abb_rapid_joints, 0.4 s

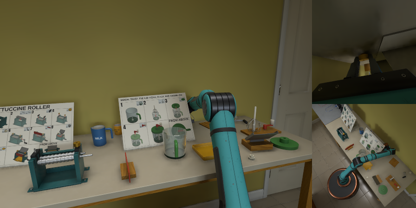R joints 31 29 77 48 90 -112, 853 -289 20, 22 73 -64, -96 29 0, 27. Base. Camera -170 430 472, 84 -49 -23, -51 -86 -3
MoveAbsJ [31.3,28.9,77.3,48.0,90.1,-112.0], vmax, fine, tool0;
g_MoveTo 26.8;
Set_base [0.0,0.0,0.0];

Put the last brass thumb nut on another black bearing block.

MoveAbsJ [31.4,28.7,76.8,48.0,90.7,-111.4], vmax, fine, tool0;
g_MoveTo 0.0;
